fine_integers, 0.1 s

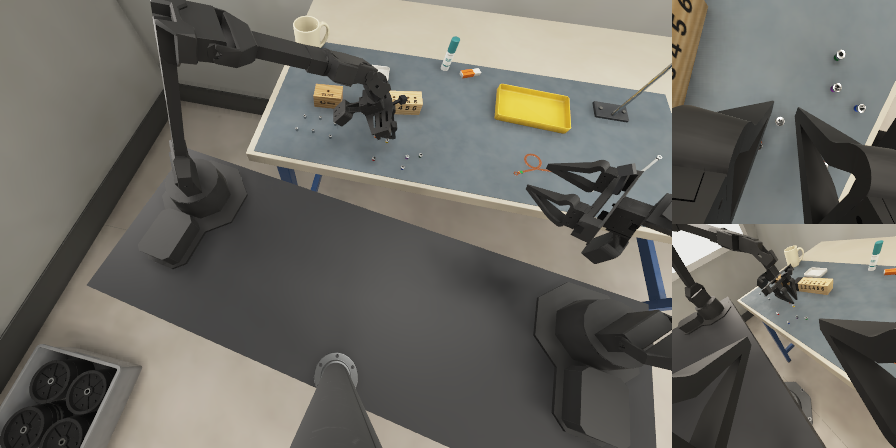R 219 -220 218, 41 83 -38, 88 -46 -6, 66. L 388 70 38, 17 -40 -90, -94 -35 -2, 22. Camera -152 21 630, 37 14 -92, 36 -93 0
21878,-21966,21814,-18972,-11000,-12290,6600,38838,6970,3784,23332,-16319,5524,2187

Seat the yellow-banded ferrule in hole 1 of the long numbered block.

21877,-21956,21838,-18977,-11034,-12292,6600,38620,7193,3452,23275,-16456,5406,2187
